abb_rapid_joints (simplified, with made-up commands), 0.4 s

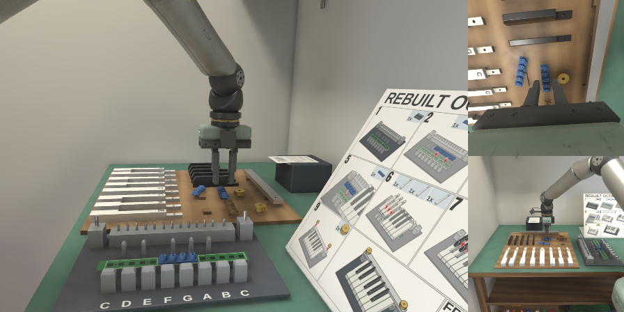R joints 65 44 15 84 -13 54 -46, 382 -490 53, 0 0 -100, 0 -100 0, 25. Torso joints 520. Base. Camera -345 -347 262, 95 -22 -21, -21 -98 4
MoveAbsJ [64.6,44.0,14.8,83.7,-12.9,54.0,-46.2], v10, fine, tool0;
g_MoveTo 24.5;
Set_torso [519.9];
Set_base [0.0,0.0,0.0];

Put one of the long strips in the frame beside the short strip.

MoveAbsJ [64.5,45.1,14.4,84.1,-13.1,52.5,-46.0], v40, fine, tool0;
